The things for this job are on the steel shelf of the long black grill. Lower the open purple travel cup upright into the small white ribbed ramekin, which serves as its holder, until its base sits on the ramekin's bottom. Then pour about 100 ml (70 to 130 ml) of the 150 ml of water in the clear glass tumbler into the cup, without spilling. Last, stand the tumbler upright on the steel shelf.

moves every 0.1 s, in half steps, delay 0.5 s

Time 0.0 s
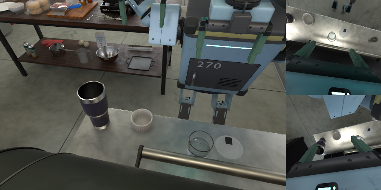C545 R498567397500600499598500478110e467532465 L548567347500600500598500479110e618543343

hold
R493504496
R483510491
R465520481498506501500
R444532469496514501500
R429542459495522504500e474520489
R419548454493528504500e478518490
R416548452493532504500
R415548453494534506500
R415550453492536507500
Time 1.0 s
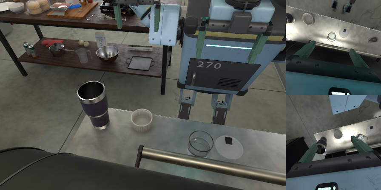C545 R492570394500600498597500475110e465534464 L548567347500600500598500479110e618543343

R415552453491536505500
R425556458491532505500e486510481
R439564466494528506500
R457562475495522506500
R474556483497512503500
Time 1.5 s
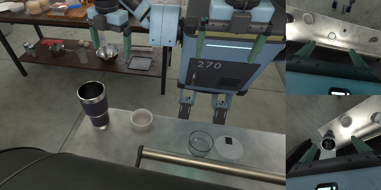C545 R470584382495600494586501449110e458539460 L548567347500600500598500479110e618543343

R486542490496506501500
R494528495
R498514499
hold
hold
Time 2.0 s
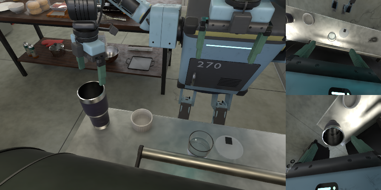C545 R454600372489599490570501428110e453543455 L548567347500600500598500479110e618543343

R500502500
R498514499
R496528499
R493546496e493510492
R492560494
R492562494
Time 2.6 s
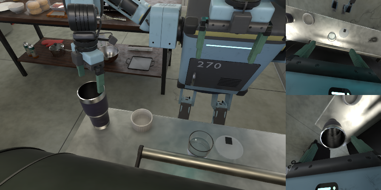C545 R452605371489599489569500427110e451545454 L548567347500600500598500479110e618543343

R492556494
R494540495
R498524499
R500510500
R500504500
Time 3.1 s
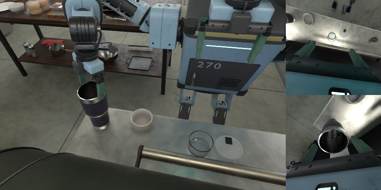C545 R451615371489599489569500428110e449548452 L548567347500600500598500479110e618543342

hold
hold
R500500500501500502460
R500498500501500502460
R500498500500500500460
